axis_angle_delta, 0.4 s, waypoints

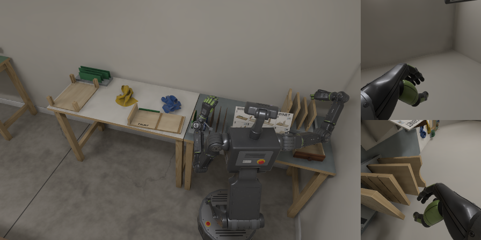R 489 -607 315, 66 -27 -71, 38 93 0, 32, tips 15 24 124, 24 70 125, 6 70 125, -10 40 66, -22 39 60. L 398 172 375, 67 -69 25, 19 -17 -97, 28, tips 15 -25 124, 22 -69 125, 4 -69 125, -13 -69 122, -28 -71 110. Base. Camera -921 460 1528, 70 -2 -71, -1 -100 1

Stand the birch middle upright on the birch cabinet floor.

right position: -0.3 -2.1 -7.8; rotation: -0.07 -0.02 1.00 4.6; gripper: 3.1; thumb: 0.0 0.0 0.0; index: 0.0 -0.1 0.0; middle: 0.0 -0.1 0.0; ring: 0.0 0.0 0.0; little: 0.0 0.0 0.0
left position: 0.0 0.0 0.0; rotation: -0.02 -0.96 0.28 0.1; gripper: 2.8; thumb: 0.0 0.1 0.0; index: 0.0 0.0 0.0; middle: 0.0 0.0 0.0; little: 0.0 0.0 0.0
base: 0.0 0.0 0.0
